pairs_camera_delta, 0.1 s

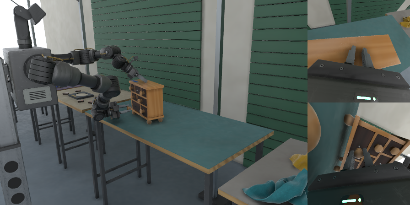R -173 39 1707, 88 -15 44, -29 -92 26, 25. L -56 -144 1662, 79 55 27, 14 27 -95, 20. Base. Camera 574, -3 -96 -27

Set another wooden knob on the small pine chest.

R: position x=+10 y=-1 z=+4 rotation rx=+0.0 ry=+0.0 rz=+0.1 grip=-25 | L: position x=+1 y=+7 z=+3 rotation rx=-0.1 ry=-0.2 rz=+0.9 | base forward=+0 left=+0 turn_left=+0.0
